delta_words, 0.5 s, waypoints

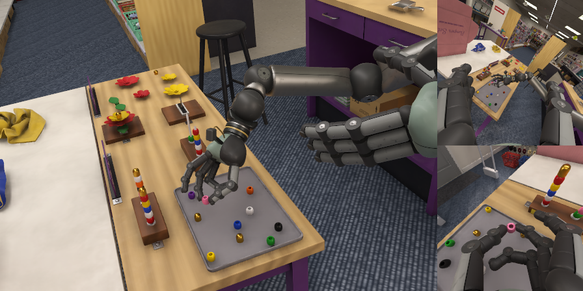R -96 588 730, -48 58 -66, -82 -3 57, 12, tips 0 -14 144, 23 49 147, 0 16 148, -23 -22 98. L 134 235 448, -63 15 76, 66 -41 63, 126, tips 0 76 145, 23 -74 147, 0 -74 147, -23 -74 147. Base. Camera 668, -7 53 85, 99 12 0

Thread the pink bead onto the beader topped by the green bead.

R left 20 up 52 away 105 cw 11 close 12t500505498i500500500m500492498r500500500 L away 1 tipaway 0 B500500500
